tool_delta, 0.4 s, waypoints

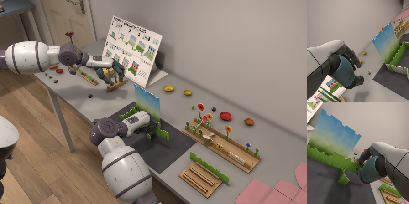R -55 840 817, 36 89 27, 72 -45 53, 0, tips 26 70 143, 31 84 155, 8 54 93. L -218 774 1108, 37 92 7, -91 38 -17, 26, tips 22 -34 153, 30 -81 155, 5 -81 154. Base. Camera 922, -3 64 77, 100 4 0

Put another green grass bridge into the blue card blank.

R592502503500500500500t501503498i500495499m500500500 L500500500500500500499t500500500m500500500 B500500500
